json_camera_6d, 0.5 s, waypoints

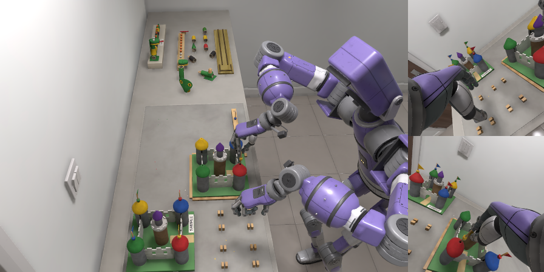R 135 51 1272, -14 73 67, -99 -17 -2, 0, tips 16 39 124, 24 51 126, 7 53 125, -10 41 61. L 152 243 1124, 2 72 70, 100 3 -6, 63, tips 15 -8 124, 23 -86 125, 6 -86 125, -10 -40 66. Base. Camera 1976, -2 -72 -69
{"right": {"position": [0.135, 0.051, 1.272], "rotation": [-0.096, 0.663, -0.742, -0.986, -0.168, -0.023], "gripper": 0.000, "thumb": [0.016, 0.039, 0.124], "index": [0.024, 0.051, 0.126], "middle": [0.007, 0.053, 0.125], "ring": [-0.010, 0.041, 0.061]}, "left": {"position": [0.152, 0.243, 1.124], "rotation": [0.065, -0.695, 0.716, 0.998, 0.034, -0.058], "gripper": 0.063, "thumb": [0.015, -0.008, 0.124], "index": [0.023, -0.086, 0.125], "middle": [0.006, -0.086, 0.125], "ring": [-0.010, -0.040, 0.066]}, "base": [0.000, 0.000, 0.000]}

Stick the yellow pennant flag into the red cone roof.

{"right": {"position": [0.135, 0.054, 1.273], "rotation": [-0.106, 0.665, -0.740, -0.983, -0.182, -0.023], "gripper": 0.000, "thumb": [0.016, 0.043, 0.123], "index": [0.024, 0.049, 0.125], "middle": [0.006, 0.052, 0.124], "ring": [-0.010, 0.041, 0.061]}, "left": {"position": [0.152, 0.243, 1.124], "rotation": [0.065, -0.695, 0.716, 0.998, 0.034, -0.058], "gripper": 0.064, "thumb": [0.015, -0.008, 0.124], "index": [0.023, -0.086, 0.125], "middle": [0.006, -0.085, 0.125], "ring": [-0.010, -0.040, 0.066]}, "base": [0.000, 0.000, 0.000]}
